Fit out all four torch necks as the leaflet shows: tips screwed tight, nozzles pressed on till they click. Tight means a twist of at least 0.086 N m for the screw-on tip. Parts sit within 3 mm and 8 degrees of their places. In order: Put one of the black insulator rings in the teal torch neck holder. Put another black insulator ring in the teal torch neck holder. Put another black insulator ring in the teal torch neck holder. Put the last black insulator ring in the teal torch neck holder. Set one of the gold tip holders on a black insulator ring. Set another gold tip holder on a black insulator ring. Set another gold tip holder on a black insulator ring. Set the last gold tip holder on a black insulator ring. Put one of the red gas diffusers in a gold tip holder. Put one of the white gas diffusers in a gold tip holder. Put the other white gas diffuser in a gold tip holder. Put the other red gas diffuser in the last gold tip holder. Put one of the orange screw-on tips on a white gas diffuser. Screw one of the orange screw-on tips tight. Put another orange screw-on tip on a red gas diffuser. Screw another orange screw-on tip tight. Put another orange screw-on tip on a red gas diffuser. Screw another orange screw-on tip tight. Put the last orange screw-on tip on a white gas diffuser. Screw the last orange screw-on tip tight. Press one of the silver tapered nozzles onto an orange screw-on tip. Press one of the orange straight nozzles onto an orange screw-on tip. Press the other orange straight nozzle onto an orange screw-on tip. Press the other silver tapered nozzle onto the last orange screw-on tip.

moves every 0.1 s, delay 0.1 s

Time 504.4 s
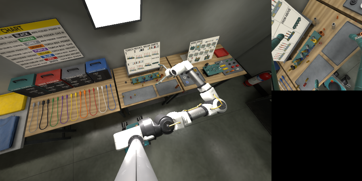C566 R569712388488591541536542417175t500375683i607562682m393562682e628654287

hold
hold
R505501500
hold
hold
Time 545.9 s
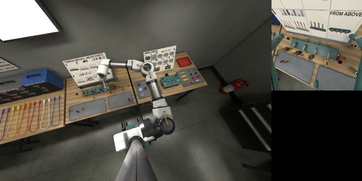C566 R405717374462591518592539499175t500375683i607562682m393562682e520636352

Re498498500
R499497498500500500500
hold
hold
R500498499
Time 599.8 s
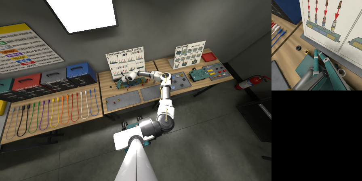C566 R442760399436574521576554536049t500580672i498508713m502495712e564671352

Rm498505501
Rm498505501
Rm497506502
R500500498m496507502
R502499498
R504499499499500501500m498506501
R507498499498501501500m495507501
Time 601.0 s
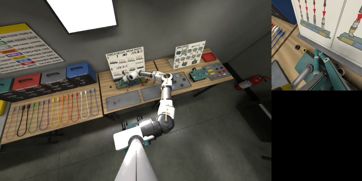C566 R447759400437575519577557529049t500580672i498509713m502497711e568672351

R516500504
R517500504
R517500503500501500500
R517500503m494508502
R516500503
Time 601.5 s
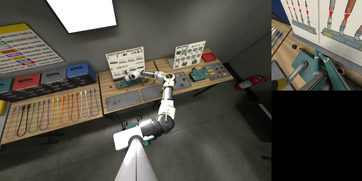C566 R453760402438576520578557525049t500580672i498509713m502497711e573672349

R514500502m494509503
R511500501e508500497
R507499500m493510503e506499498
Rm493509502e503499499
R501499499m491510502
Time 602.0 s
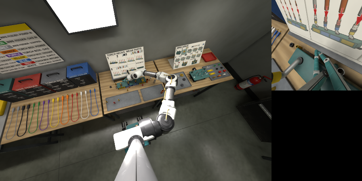C566 R458760403438576520578557525049t500580673i497511713m498500714e576672348

Rm496507501
Rm500502500
Rm503499499
Rt500499500m501500500
R502499499m499502500
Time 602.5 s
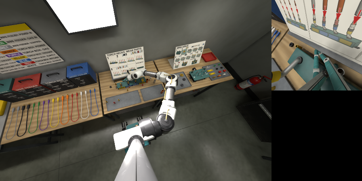C566 R458760403438576520578557525049t500579672i497508713m502496712e576672348

R506499500m498503501
R510499502m498503500
R513499503t500501500
R515499503
R515499503
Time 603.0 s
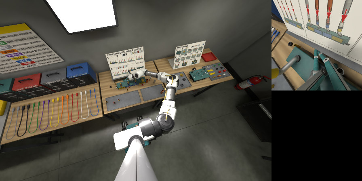C566 R463760405438576520578557525049t500579673i497508713m502495712e579672347

R515499503m498504501
R516499503
R516499503m497505501
R516499502m497505501
R515499502m497506501
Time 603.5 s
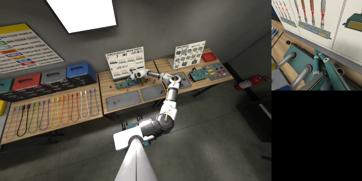C566 R469760406438576520578557525049t500579673i497508713m502496712e583674344

R514499502
R511499501m496507502
R509499501m495508502
Rm495508502
hold
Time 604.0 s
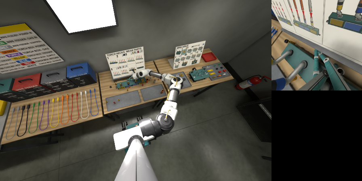C566 R474760407438576520578557525049t500579673i497509713m502497712e586674343

Rm495508502
Rm495509502
Rm495509502
hold
Rm495509501
R499498498m495509501
R500498498
R504499498
R508499499
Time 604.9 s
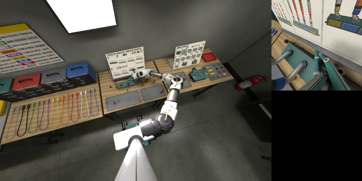C566 R475760408438576520578557525049t500579673i497510713m502498711e587674342

R513500501
R515500502
R517500502
R517500502
R517500502
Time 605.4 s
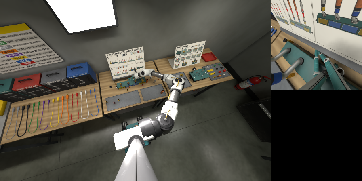C566 R480760409438576520578557525049t500579673i497510713m502497711e590674340

R517500503
R517500503m493509503
R517500502
R516499502m492510503
R514498502500499500500
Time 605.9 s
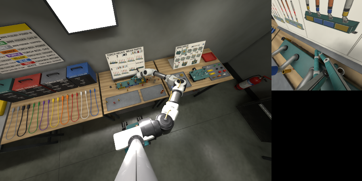C566 R487760411438576520578557525048t500579673i497510713m500499713e593675338

R511498501m491510502
R507499500m490511502
Rm491510502
R502500498m493509502
Rm494509501
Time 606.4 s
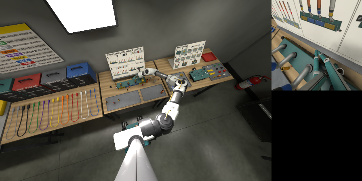C566 R490759412438576519578557525048t500579673i497511713m499499713e595675337

hold
hold
R503500498m492510502
R506501499m493509502
R510501500
R514501502501501500500m491511503
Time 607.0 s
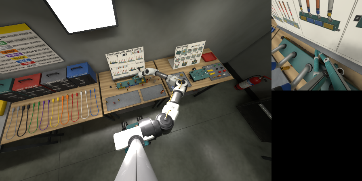C566 R491759412438576520578557525049t500579673i498509713m502497711e595676337

R516501502
R517501503
R517501503501502499500m492510503
R516502503501503497500
R515502503502504496500m491510503
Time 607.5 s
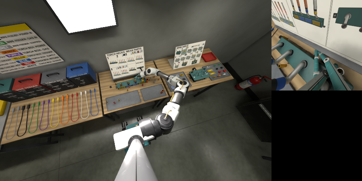C566 R497760414439576521579557524048t500579673i498510713m501498712e598675335

R515502504502504496500
R515501504502503497500m492510502e505494498
R515501503m490511502
R513500502500501500500
R510500501m492510502
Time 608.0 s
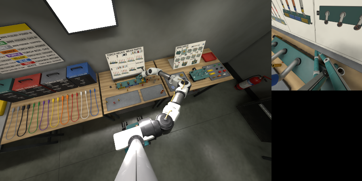C566 R503760416443578525582553522048t500579673i498510713m500499713e600673334

R506500500499501501500
hold
hold
hold
R499500497501500499500
hold
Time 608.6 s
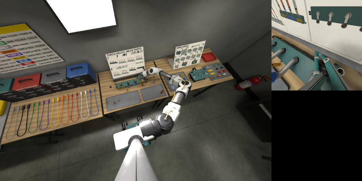C566 R505760417442578525582554521048t500579673i498510713m500499713e600673334

R501499498500500500500m493510502
R506498499497501502500
R511498501494503503500
R515498502493504504500
R515498502494506504500
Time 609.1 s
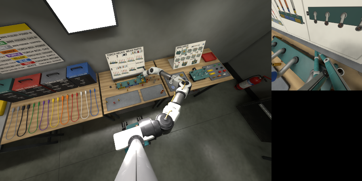C566 R507760417441578522581556516048t500579673i497511713m499499713e600674333

R515499501497507503500
R513499501499507501500
R511499499499506500500m496508501
R506499498t500502498
Rt500500499m496508501
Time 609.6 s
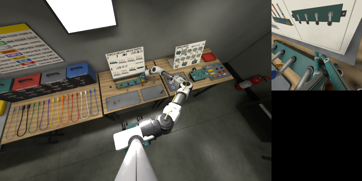C566 R512760419441577524580559508048t500579673i498510713m499499713e602673331

Rt500499500
Rt500499501
Rm495509502
hold
R500497497
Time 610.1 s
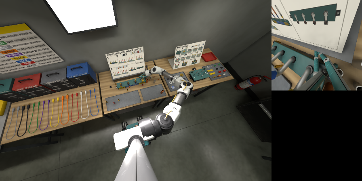C566 R512760419441577524581559507047t500579673i498510713m500498712e603673331

R498491495
R497485492m496509502
R495479490
R493476489m500504500
R491475487499501500500m501500500
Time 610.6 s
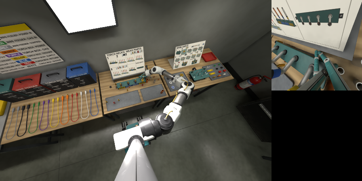C566 R511755416441577524581559507049t500579673i498511713m498500713e605670330

R487472485498503499500m502499499
R481468482496504499500m502499499
R471462480493507498500
R462457479490509496500e487472515
R454454478488512495500m501502500e479467521
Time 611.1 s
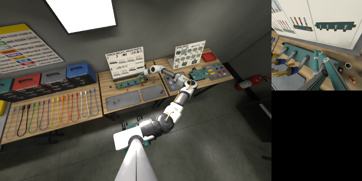C566 R504743410444579524582558500048t500579673i498508713m499497712e604662332

R448455478487514494500
R446459479487516493500
R446464480487517493500
R445469481487517493500
R445474482487517493500
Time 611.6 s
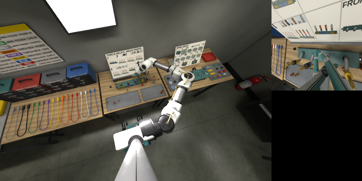C566 R482726401456588518583547469048t500579673i498508713m499497712e589648343

R445478483488517492500
R444483483489518492500e437475522
R444487483489518492500
R443492483490519492500
R443497483491519492500
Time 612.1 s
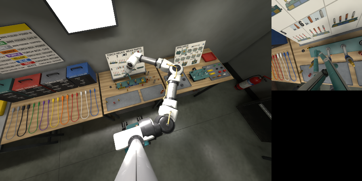C566 R462720395469594513577532445048t500579673i498508713m499497712e563639353

R442503484491519492500
R442509484492519491500
R441515484492519491500
R441522484494519491500
R442529484494518491500
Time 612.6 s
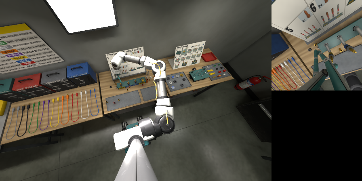C566 R439724389484599506561515422048t500579673i498508713m499497712e530639355

R446537485495518491500
R451544487496516492500
R460546489497514493500
R471543492498511495500
R482535495499508496500
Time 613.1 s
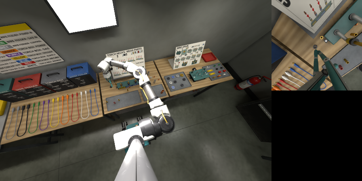C566 R420741383497600500542501409048t500579673i498508713m499497712e501653347

R491527497500505498500
R496517498501503499500
hold
hold
hold
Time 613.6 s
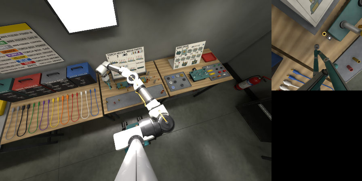C566 R417750383500600500536500407048t500579673i498508713m499497712e496658344

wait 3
R500499499
hold
hold
Rt500492507i503500500m497504501
Rt500455529i525510502m476517503
Rt500410539i547521500m455529501
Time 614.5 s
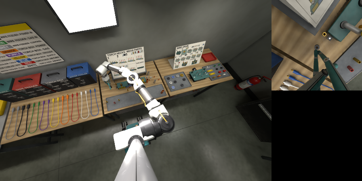C566 R417750383500600500536500407044t500572679i500509713m497498712e496658344

Rt500376525i568533491m434540491
Rt500384498i559529485m442534485
Ri537518487m464522487
Rt500465488
hold
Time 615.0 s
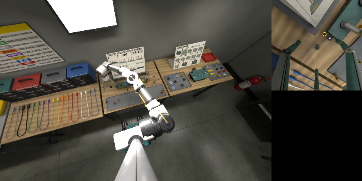C566 R417750383500600500536500407170t500413703i581547701m419547701e496658344

Ri501501499
Rt500504500i496498500m504497500
Rt500511500i491495500m509494500
Rt500512500i490494500m509495500
Rt500511499i491495499m509495499
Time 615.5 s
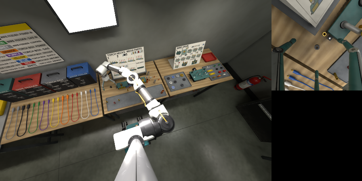C566 R417750383500600500536500407157t500415700i574543700m426543700e496658344

Rt500512500i491495500m509495500
Rt500512500i490494500m509495500
Rt500513500i490494500m510494500
Rt500512500i490494500m509495500
Rt500512500i490494500m509495500
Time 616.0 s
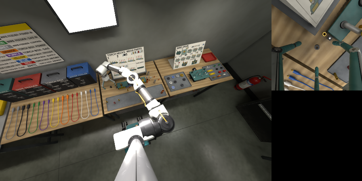C566 R417750383500600500536500407123t500434699i560534700m440535700e496658344

Rt500513500i490494500m510494500
Rt500512500i490494500m510494500
Rt500512500i490494500m510494500
Rt500512500i490494500m510494500
Rt500512500i490494500m510494500
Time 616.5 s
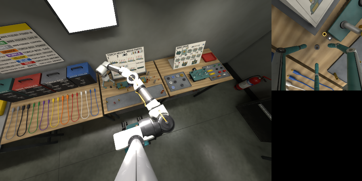C566 R417750383500600500536500407081t500457699i541524700m457525700e496658344

Rt500512500i489494500m510494500
Rt500512500i489494500m511494500
Rt500505500i489494500m511494500
Rt500504500i495498500m505497500
Ri496498500m505497500
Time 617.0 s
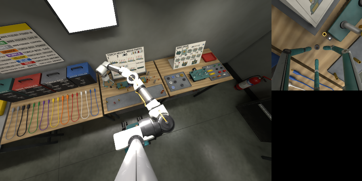C566 R417750383500600500536500407048t500471699i526515700m472516700e496658344

Rt500504499i496498499m505497499
Rt500508498i490494497m510494497
Rt500499500i500499500m501500500
hold
hold
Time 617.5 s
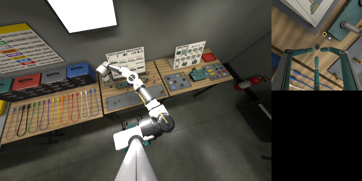C566 R417750383500600500536500407036t500475699i521512699m479512699e496658344

hold
hold
R501494495500507500500i500501500
R502490492500515500500
R503487487500525500500
R504490484500532500500
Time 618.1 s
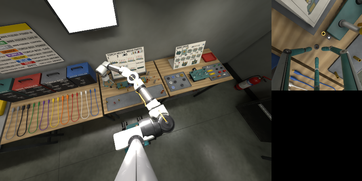C566 R418749382500600500526500404041t500473699i523514699m477514700e498656345

R503500487500540500500
R502510493500546500500
R499520500499552500500
R497524504499554500500
R496523508500551500500
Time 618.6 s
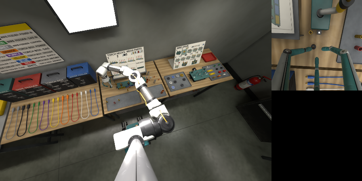C566 R418751379500600500465500406042t500473699i523514699m477514700e498657345

R497521509500544500500
R498517508500533500500
R498513506500523500500
R498507503501513500500
hold
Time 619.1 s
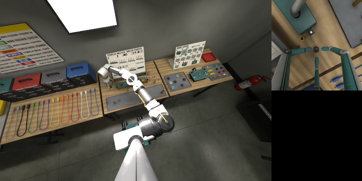C566 R417760383500600499421500439042t500473699i523514699m477514700e494664342

R500500499
R500499499500500500500
hold
R500499499
hold
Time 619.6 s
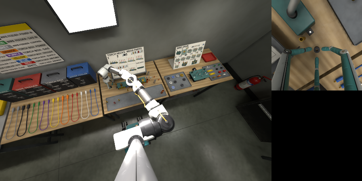C566 R417760383500600500420500440042t500473699i523514699m477514700e494664342

hold
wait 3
R500503498
R501507497
R501512497
R500513498
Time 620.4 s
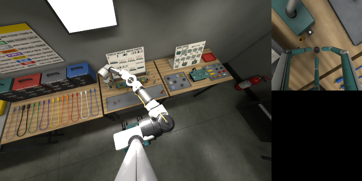C566 R417763383500600500420500440042t500473699i523514699m477514700e494665342

R500512498
R500509498t500502500i498499500m502498500
R500505499t500504500i496497500m504497500
R500503499m504497500
Rt500504500i496498500m504498500
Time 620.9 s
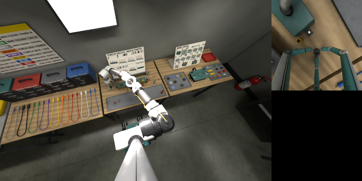C566 R417766383500600500420500440033t500477699i519511699m481511700e493668341

Rt500504500i496498500m504498500
Rt500504500i496498500m504498500
Rt500504500i496498500m504497500
Rt500504500i496498500m505497500
Rt500499500i499499499m502499499
R500495498t500504499i494496498m507497498
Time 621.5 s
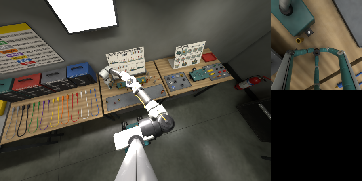C566 R417767383500600500420500440024t500481699i516509700m484509700e493668341

R500488498t500508497i489493496m512494495
R505476499t500511496i486493495m514492494
R513463500i486493495m513492495e518469516
R523453502e531459521
R533446502t500509498i486492495e541454523
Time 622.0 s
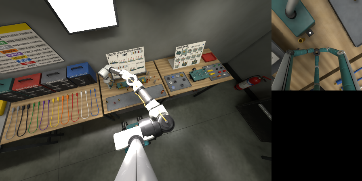C566 R420759383500600500420500440021t500483698i515509699m486508699e499659346

R541445502
R546446503
R550449503
R552451504
R555455504
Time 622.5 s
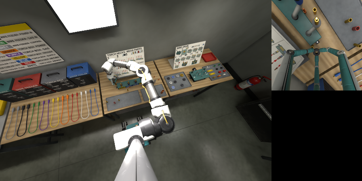C566 R437737385499600501420500440021t500482699i515509699m486508699e522640353

R557458504
R559462504
R561465504
R563469504
R564473505
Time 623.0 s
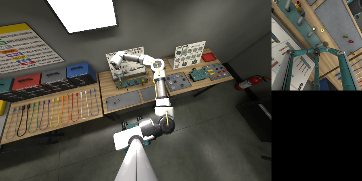C566 R464719387499600500420500440021t500482699i515509699m486508699e546630354

R566478505
R567483505e557492488
R569489506
R569495505
R568502505
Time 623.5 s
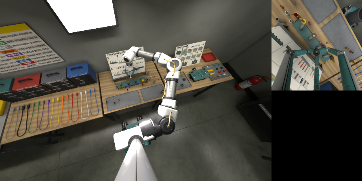C566 R493713390499600500420500440021t500482699i515509699m486508699e571626348

R566508505500500499500
R559513505
R550517504
R537517502
R524515501
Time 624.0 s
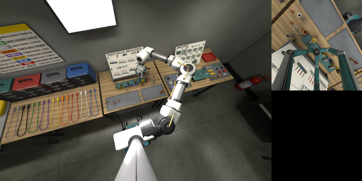C566 R515718392500600500420500440021t500482699i515509699m486508699e588631341

R513510500e507504497
R505506499t500510497i487491495m512493496
hold
hold
hold
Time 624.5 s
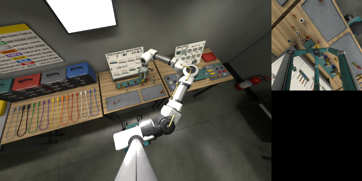C566 R520722392500600500420500440021t500482699i515508699m486508699e590632340

hold
hold
R498498499
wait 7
R498504498500500498500
R498509498500500497500
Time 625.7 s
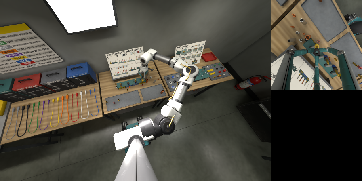C566 R519722392500600500420500440021t500482699i515508699m486508699e590632340

R498512498500500497500i486492495m511492496
R498512498
R499511498
R500511498
R500515498
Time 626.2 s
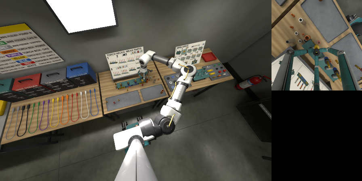C566 R519727392503600500420502440021t500482699i515508699m485508699e588633342

R500520499
R499523499
R499522499
R499516499
R499511498501500500500
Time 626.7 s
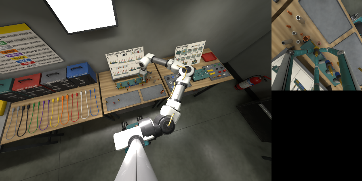C566 R519736392503600500420502440021t500482699i515508699m485507699e587637343

R499505498
R499502498
hold
hold
hold
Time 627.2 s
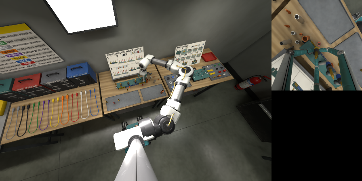C566 R519738392503600500420503440021t500482699i515508699m486507699e587638343

R499499499500499500500t500505498i493496497m506497498
R499499499500498500500t500501500i500500501m500500501
Rt500499500i501500500m499500500
Rt500498500i501501500m499501500
Ri501501499m498501499
Rt500498500i502501500m498501500
Rt500495500i505503500m494504500
